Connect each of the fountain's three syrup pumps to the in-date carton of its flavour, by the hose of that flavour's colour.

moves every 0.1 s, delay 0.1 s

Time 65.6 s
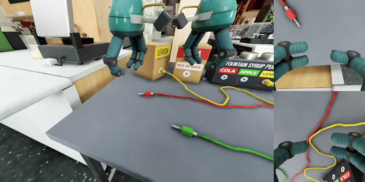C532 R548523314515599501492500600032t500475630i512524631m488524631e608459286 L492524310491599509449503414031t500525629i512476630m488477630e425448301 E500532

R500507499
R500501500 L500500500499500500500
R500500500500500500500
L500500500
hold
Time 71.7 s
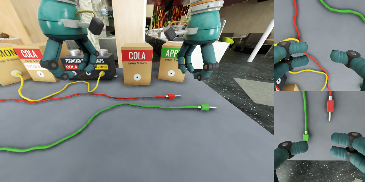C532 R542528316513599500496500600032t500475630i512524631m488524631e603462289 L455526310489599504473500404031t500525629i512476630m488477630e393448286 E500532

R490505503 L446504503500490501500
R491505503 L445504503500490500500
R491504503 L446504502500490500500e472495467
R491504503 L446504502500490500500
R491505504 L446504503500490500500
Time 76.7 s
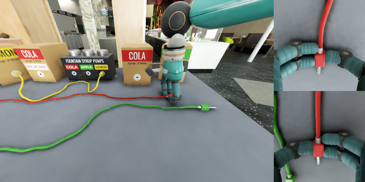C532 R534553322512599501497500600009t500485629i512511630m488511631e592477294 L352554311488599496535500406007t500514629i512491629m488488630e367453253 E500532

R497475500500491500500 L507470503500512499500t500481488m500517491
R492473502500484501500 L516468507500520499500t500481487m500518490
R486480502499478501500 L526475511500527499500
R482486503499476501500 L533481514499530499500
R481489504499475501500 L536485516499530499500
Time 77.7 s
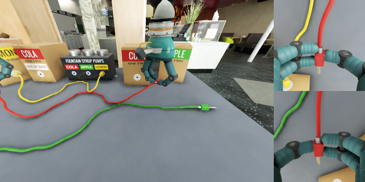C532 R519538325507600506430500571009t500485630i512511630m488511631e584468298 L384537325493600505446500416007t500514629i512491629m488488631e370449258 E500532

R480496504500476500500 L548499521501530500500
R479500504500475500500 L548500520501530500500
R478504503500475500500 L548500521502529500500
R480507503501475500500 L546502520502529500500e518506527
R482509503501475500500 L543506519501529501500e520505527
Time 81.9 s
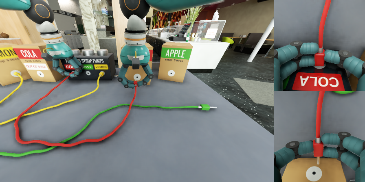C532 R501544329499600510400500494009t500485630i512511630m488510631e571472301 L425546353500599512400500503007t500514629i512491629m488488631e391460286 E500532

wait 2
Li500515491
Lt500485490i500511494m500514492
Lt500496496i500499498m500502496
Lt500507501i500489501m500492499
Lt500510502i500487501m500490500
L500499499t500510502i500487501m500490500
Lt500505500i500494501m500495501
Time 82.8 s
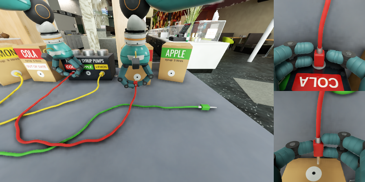C532 R501544329499600510400500494009t500485630i512511630m488510631e571472301 L424546353500599512400500503025t500522630i512480630m488480630e391460286 E500532

Lt500501499m500499500
L500499500t500500499m500500501
R500499500 L501487496t500502500i500499500m500498500
R500498500 L503471491502501499500m500498500
R500497500 L510460490505502498500
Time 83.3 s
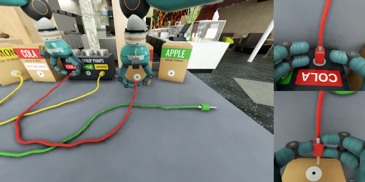C532 R501544329499600510400500494009t500485630i512511630m488510631e571472301 L425540352501599514400501503031t500525630i512477631m488477631e388457283 E500532

R500497500 L518456493507503497500i500499500
R501498501 L527459501508503497500
R501498502 L534466509508503497500e508485505
R501499502 L539472518507503497500
R501498502t500519487i500482487 L540477524507502497500
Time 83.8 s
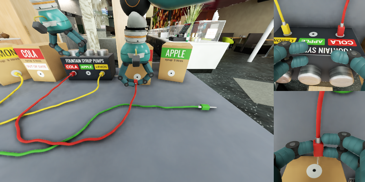C532 R501543330499600510400500494009t500485630i512511630m488510631e571471301 L438521353507596526400505508032t500525630i512476631m488476631e387449281 E500532

R501498503500501500500 L539482528508501497500
R501499503 L539484530508502497500
R501500502 L539486531507502497500
R501500502 L539488531507501497500
R501501502 L540489532508501497500e534499518
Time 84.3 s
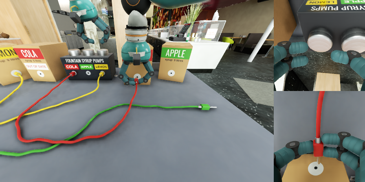C532 R502542331499600510400500495009t500485630i512511630m488510631e571471301 L460511369513591538401509512032t500525630i512476631m488476631e400449291 E500532

R501502502500501500500 L540489532508502497500e535499516
R501502501 L540490532508502497500
R501503501 L539494531508502497500
R501502502 L540495532509502496500
R502502502 L539500532509501496500
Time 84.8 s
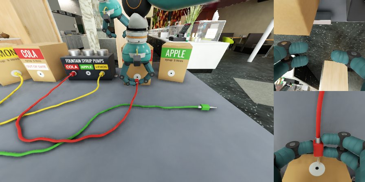C532 R503543332500600510400500496009t500485630i512511630m488510631e571471301 L482507387520584550402513517032t500525630i512476631m488476631e420451300 E500532

L535509526509501497500
R501502501 L529517519508501497500
L517520510506501498500
R500501501 L507518503504501499500
L501511499
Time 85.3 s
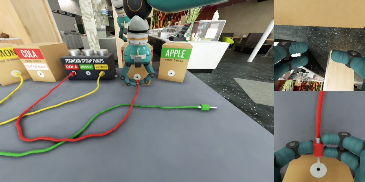C532 R503544332500600510400500496009t500485630i512511630m488510631e571472301 L497513397525576560403515521032t500525630i512476631m488476631e437460304 E500532

L500504499501500499500
hold
hold
R500500504500501500500 L499502497
R500500509 L499504495
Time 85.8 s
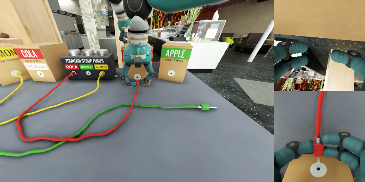C532 R503544333500600510400500496009t500485630i512511630m488510631e571472301 L498515397526575561404516522032t500525630i512476631m488476631e437461304 E500532

R499500509 L499504496
R499500507 L500503497
R500500506
R500500506 L500502498
R500500506 L500502498
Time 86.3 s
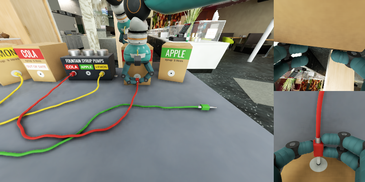C532 R503544337500600510400500497009t500485630i512511630m488510631e569472301 L497517395526575561404516522032t500525630i512476631m488476631e434461303 E500532

R500499507 L500502498e500496500
R500499505
R500499502501500500500
hold
hold
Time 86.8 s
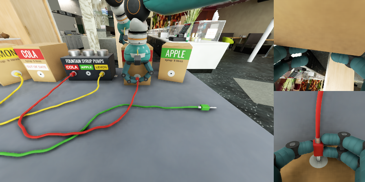C532 R503544339500599510400500497009t500485630i512511630m488510631e569473301 L497518395526575561404516522032t500525630i512476631m488476631e434461303 E500532

hold
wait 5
R500500508 L500504497
R500500516 L499507493
R500499518 L499509491i500500499
R500498516 L500512489499501501500
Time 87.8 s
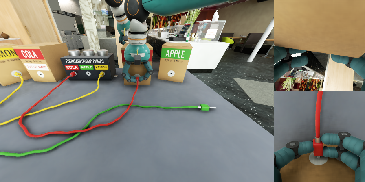C532 R503545342500600510400500497009t500485630i512511630m488510631e567473301 L497518394526574562404517520032t500525630i512476631m488476631e433461303 E500532

R501497515502501500500t500519486i500485491m500484489 L500513488
R501497513 L500514488
R501497511502500500500 Li500500499
R502497510 L501512490
R502497505 L502506496
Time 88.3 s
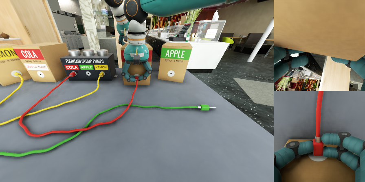C532 R503545344500599511400500496009t500485630i512511630m488510631e566473301 L497518393525575562403519517033t500526630i512475631m488476631e433461303 E500532

R503498500 L502501503
R503498498 L502498505i500501499
R502498498 L501497504
L500497502
R501498498 Li500500501
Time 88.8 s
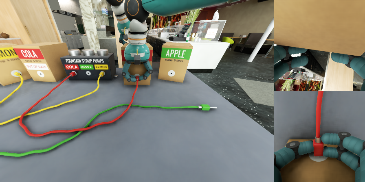C532 R503545343500599512400500497009t500485630i512511630m488511631e567473301 L498517395526575561404516521032t500526630i512476630m488476631e435461303 E500532

hold
hold
R500500500
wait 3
Rt500516489i500486492m500485491
Rt500507496i500494497m500493497
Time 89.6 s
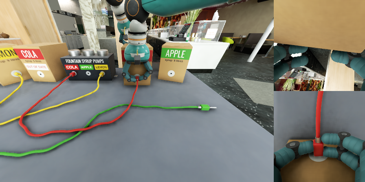C532 R503545343500599511400500497009t500485630i512511630m488511631e567473301 L497517395526575561404516522033t500526630i512476631m488476631e435461303 E500532

Rt500499500i500501500m500501500
Rt500498500i500502500m500502500
Rt500497500i500504500m500503500
R500500500t500496500i500505500m500504500
Rt500492499i500509500m500511499
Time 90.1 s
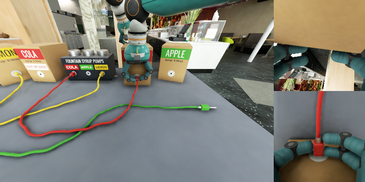C532 R503545343500599511400500497014t500482630i512513631m488513632e567473301 L497517395526575561404516522033t500526630i512476631m488476631e435461303 E500532

Rt500495500m500511499
Rm500510499
Rm500504499
Rm500501500 L500499500
R501493498500502500500t500499500i500502500 L497487499499497501500t500499500i500501500
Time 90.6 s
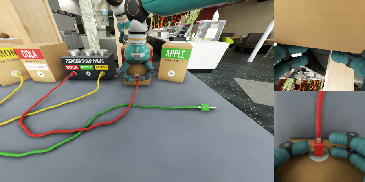C532 R503545343500599511400500497029t500477630i512521631m488524630e567473301 L497517395526575561404516522033t500526630i512476631m488476631e435461303 E500532

R502484495500504500500 L492473497497492501500
R505479492500507500500 L482471488495487501500
R507480488500511500500 L470480476493483501500
R510484488500513500500 L463492468493483501500
R513491488500515500500 L462500464493484501500e466483490
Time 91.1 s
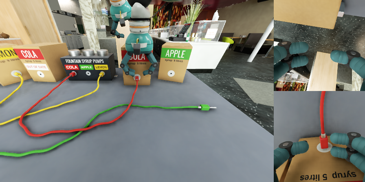C532 R506536339501599512401500510031t500476630i512523631m488524630e571469301 L487506388512580559401515499031t500525630i512477631m488476631e429452302 E500532

R516496488500516500500 L463507463493485501500e468487489
R517497488500516500500 L465509462494486500500e469490488
R517497488500515500500 L465510462494487500500
R516499488499515500500 L465511462494487500500
R516499489499516500500 L465512462494486500500
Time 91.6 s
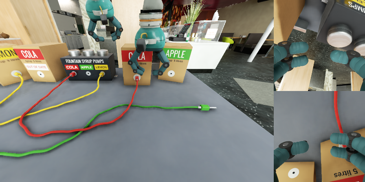C532 R514534332504599512408500539031t500476630i512523631m488524630e579467299 L467510367496586552405513472031t500525630i512477631m488476631e411446296 E500532

R517499489500516500500 L465512462494486500500
R517500488500516500500 L464511462494487500500
R517501488500516500500e514496496 L465511462494487499500
R517501489500516499500 L465512462494487499500e474497480
R517500489500515500500 L465512462494487499500e476496479
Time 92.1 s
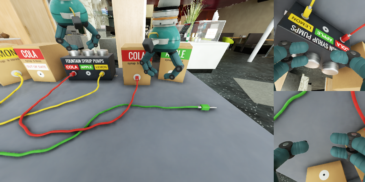C532 R523533326508599510424500565031t500476630i512523631m488524630e588466297 L447516346485590541415510448031t500525630i512477631m488476631e395445287 E500532

R517499489499515500500 L465510463495486498500
R517500489499516500500 L465511463495486498500
R517501489500516500500 L465511463495487498500
R517500489500516500500 L465511462495487498500
R517500488500516500500 L465511462495486497500
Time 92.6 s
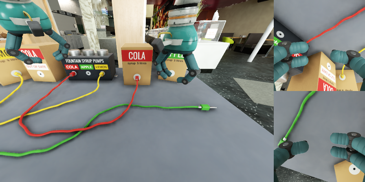C532 R534533319510599507449500586031t500476630i512523631m488524630e597466292 L426522323479594527433507426031t500525630i512477631m488476631e378444270 E500532

R517501488500515500500 L465512463495486497500
R517502489500515499500 L464512463496487497500
R517502489499516499500 L465512463496487497500
R517502489499516500500 L464512462496487497500
R517502489500516500500 L464513462496486497500
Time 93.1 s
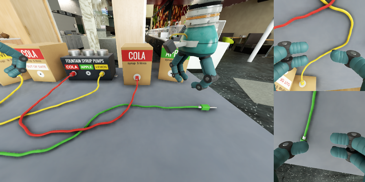C532 R543534312512599503476500597031t500476630i512523631m488524630e605466288 L406528302480597514455504411031t500525630i512477631m488476631e367444248 E500532

R515502490500515500500 L464513463497486496500
R514504490500515500500 L465513464497486496500
R512509492500514500500 L468516467497486496500
R509514495500512500500 L473519472497486496500
R505515497499508500500 L482519482498489496500
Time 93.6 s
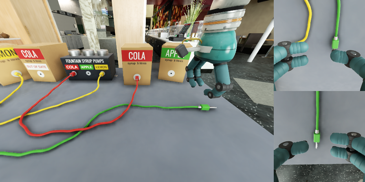C532 R550537307513599500501500600031t500476630i512523631m488524630e611467284 L390536285484599505478501403031t500525630i512477631m488476631e364441230 E500532

R501511499500504500500 L491516492499493497500
R500506500500502500500 L497510498499497499500
L500504499
hold
L500500500
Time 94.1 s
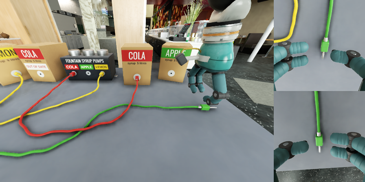C532 R550541307513599499507500600031t500476630i512523631m488524630e611469283 L386541281487599502486500401031t500525630i512477631m488476631e363440227 E500532

R500500500
R504507499 L498507498500502500500
R509516498t500503500i500497500m500498500e505504495 L496516494500504500500t500498500i500503500m500503500
R511521498500501500500t500503498i500498499m500498499e505505495 L495522494500504500500t500497499i500503499m500503499
R510522499t500502500i500498500m500499500 L494523495500503500500t500499500i500502500m500502500
R506519500t500504500i500495500m500495500 L495519498t500496500i500505500m500505500
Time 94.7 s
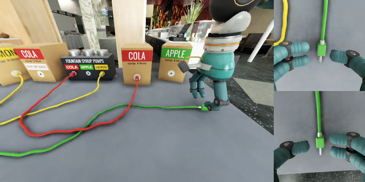C532 R553547306513599499508500600028t500478629i512522631m488523630e613471281 L385547279487599502482500402028t500523630i512478630m488478631e363441229 E500532

R504513500 L497513500
R501507500i500495500m500495500 L499507500t500496500i500505500m500505500
R500503499t500503500i500495500m500495500 L500503500t500497500i500505500m500505500
R500502499i500495500m500495500 L500502499t500497500i500504501m500505500
Rt500503500i500495500m500495500 L500502499t500497500i500504501m500505500
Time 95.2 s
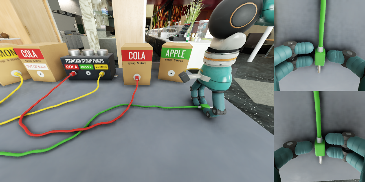C532 R555553306513599499508500600018t500482630i512516630m488517630e614474280 L384553279487599503481500402018t500519630i512484630m488484631e363443232 E500532

Rt500503500i500496501m500495501 Lt500497500i500504501m500505500
R500501500t500504500i500496501m500495500 Lt500496500i500504501m500505500
Rt500501499i500499500m500499499 Lt500502500i500501501m500499500
Rt500508494i500494496m500494495 Lt500495497i500504499m500505497
Rt500515489i500488493m500488492 Lt500487492i500509495m500511493
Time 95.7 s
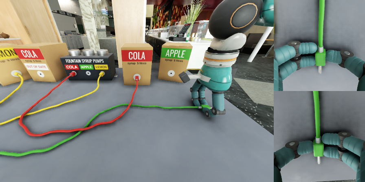C532 R555553306512599499508500600011t500484630i512511631m488512631e614474280 L384553279487599503481500402011t500516629i512489630m488488631e363443232 E500532

Rt500518487i500485491m500485491 Lt500481488i500514492m500516490
Rt500517488m500486492
Rt500518488i500484491m500485492 Lt500481488i500516492m500516491
R500500499
R502491491498497499500 L500493494499498500500
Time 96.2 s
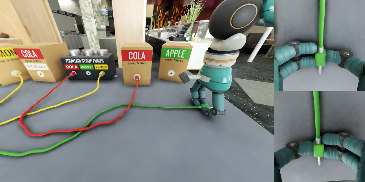C532 R555553306512599499508500600009t500485629i512512630m488511630e614474280 L384553279488599503481500402009t500515629i512489629m488489630e363443232 E500532

R505479480495494499500 L501482488499496500500i500516491
R508472471492491500500 L502473483500494500500e501489468
R510472463490489499500 L502470477500492500500
R510474461491489499500 L502473476500492500500
R509478464492491499500 L501477476500493500500
